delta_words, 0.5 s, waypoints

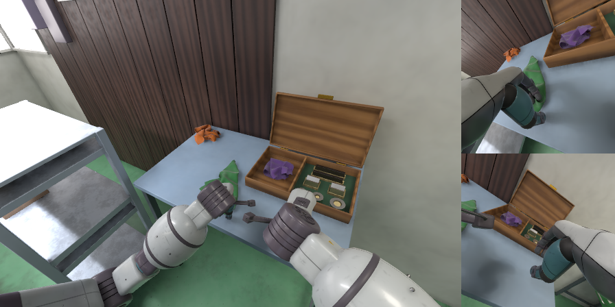R 158 565 390, 13 97 22, 51 -26 82, 34, tips 21 31 153, 30 85 154, 6 85 154. L -59 680 524, 1 100 5, 6 5 -100, 32, tips 21 -32 153, 30 -85 154, 6 -84 155. Base. Camera 1554, -5 61 79, 100 8 0

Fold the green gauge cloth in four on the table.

R right 0 open 1t500500500 L left 19 up 44 away 21 tipaway 2 cw 9 open 1t500501500i500500500m500500500 B500500500
